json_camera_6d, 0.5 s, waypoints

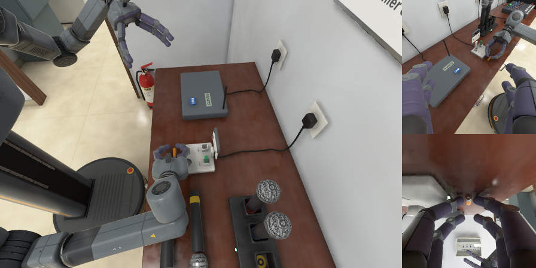R -104 69 700, -7 -34 94, -99 9 -4, 19, tips 22 -19 176, 22 19 176, -22 19 176, -22 -19 176. L -186 -302 664, 57 79 20, -71 60 -36, 151, tips 22 88 176, 22 -88 176, -22 -88 176, -22 88 176. Camera 1517, -1 -54 -84
{"right": {"position": [-0.104, 0.069, 0.700], "rotation": [0.072, 0.935, 0.347, -0.995, 0.092, -0.042], "gripper": 0.019, "thumb": [0.022, -0.019, 0.176], "index": [0.022, 0.019, 0.176], "middle": [-0.022, 0.019, 0.176], "ring": [-0.022, -0.019, 0.176]}, "left": {"position": [-0.186, -0.302, 0.664], "rotation": [0.403, -0.061, -0.913, -0.713, 0.605, -0.355], "gripper": 0.151, "thumb": [0.022, 0.088, 0.176], "index": [0.022, -0.088, 0.176], "middle": [-0.022, -0.088, 0.176], "ring": [-0.022, 0.088, 0.176]}}

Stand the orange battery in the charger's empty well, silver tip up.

{"right": {"position": [-0.104, 0.070, 0.702], "rotation": [0.071, 0.936, 0.346, -0.995, 0.091, -0.043], "gripper": 0.000, "thumb": [0.022, -0.013, 0.176], "index": [0.022, 0.013, 0.176], "middle": [-0.022, 0.014, 0.176], "ring": [-0.022, -0.014, 0.176]}, "left": {"position": [-0.186, -0.302, 0.664], "rotation": [0.403, -0.061, -0.913, -0.713, 0.605, -0.355], "gripper": 0.151, "thumb": [0.022, 0.088, 0.176], "index": [0.022, -0.088, 0.176], "middle": [-0.022, -0.088, 0.176], "ring": [-0.022, 0.088, 0.176]}}
